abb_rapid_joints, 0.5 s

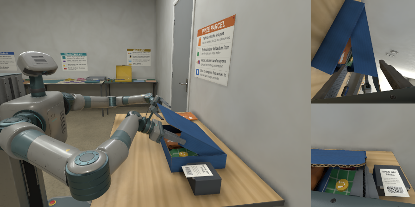R joints 89 43 -85 119 -152 80 86, 754 -187 919, 90 0 -44, -5 -99 -9, 3. L joints 68 54 -59 82 -40 50 52, 748 239 924, 37 -90 -21, 49 0 87, 92. Torso joints 500. Base. Camera 530 -907 1302, 12 96 -26, 99 -12 1
T_ROB_R: MoveAbsJ [88.6,42.7,-85.0,119.1,-151.8,79.6,86.3], vmax, fine, tool0;
T_ROB_R: g_MoveTo 2.7;
T_ROB_L: MoveAbsJ [67.7,54.2,-58.6,81.9,-40.5,49.8,51.9], vmax, fine, tool0;
T_ROB_L: g_MoveTo 92.3;
Set_torso [499.7];
Set_base [0.0,0.0,0.0];

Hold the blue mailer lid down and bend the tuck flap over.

T_ROB_R: MoveAbsJ [88.7,42.5,-85.0,118.9,-151.6,79.7,86.3], vmax, fine, tool0;
T_ROB_R: g_MoveTo 4.6;
T_ROB_L: MoveAbsJ [68.4,51.5,-59.7,81.3,-42.0,47.9,52.9], vmax, fine, tool0;
T_ROB_L: g_MoveTo 89.3;
